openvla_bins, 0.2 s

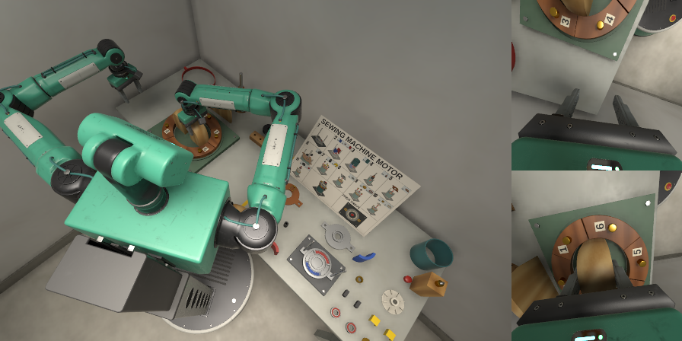R -257 -183 1111, -4 47 88, -70 62 -36, 53. L -532 -328 1106, -4 47 88, -57 71 -41, 65. Base. Camera 1015, 4 -47 -88

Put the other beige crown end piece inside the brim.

128 130 131 128 128 128 100 128 128 128 128 128 128 151 128 128 128
